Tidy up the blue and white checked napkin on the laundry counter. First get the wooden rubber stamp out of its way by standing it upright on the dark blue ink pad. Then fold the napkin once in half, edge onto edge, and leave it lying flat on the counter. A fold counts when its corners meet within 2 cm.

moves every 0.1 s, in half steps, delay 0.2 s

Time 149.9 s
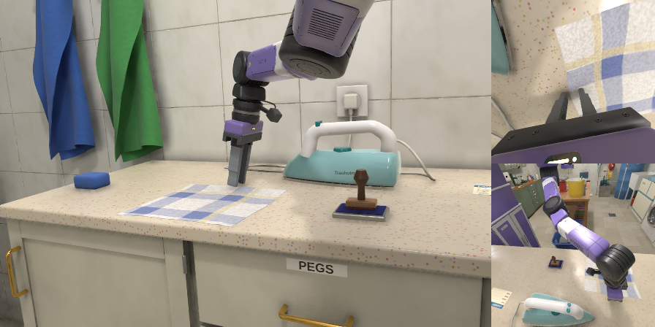C511 R492558494480598507454497411027e529483407

R499514498
R499510498
R499506498
R499504498500500500493
R498504496
R498504496501498502486
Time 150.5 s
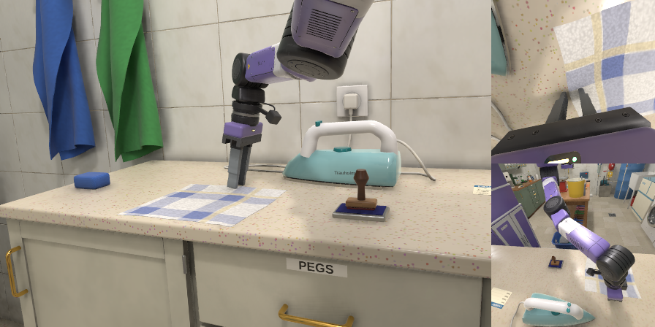C511 R491558494480598507454497411027e528483407

R498502496
R498504496500500500494
hold
R500504496500500500495
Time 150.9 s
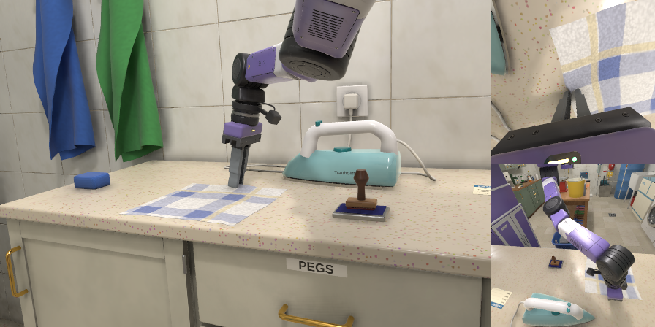C511 R491558493480598507455497411013e529484407

R500506496
hold
R500506494
hold
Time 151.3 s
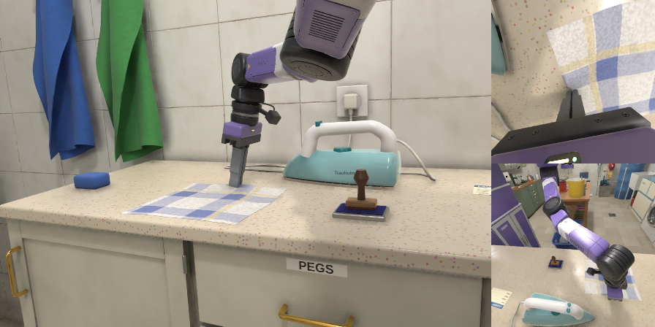C511 R491558493480598507455497411002e529484407

hold
hold
R498504496506500498500
R498502494510500494500
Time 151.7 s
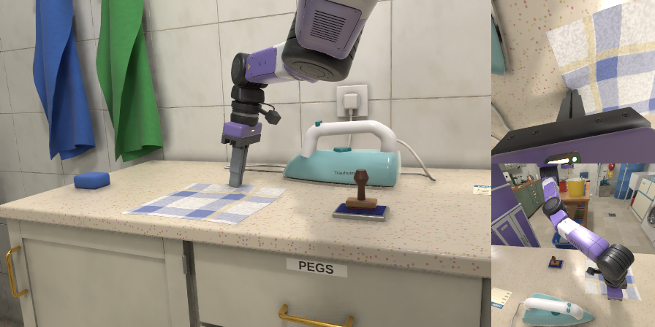C511 R491558493480598507455497411002e530484407

R498500494512500493500
R500498494515500494500
R500496494517500493500
R498496494515500494500
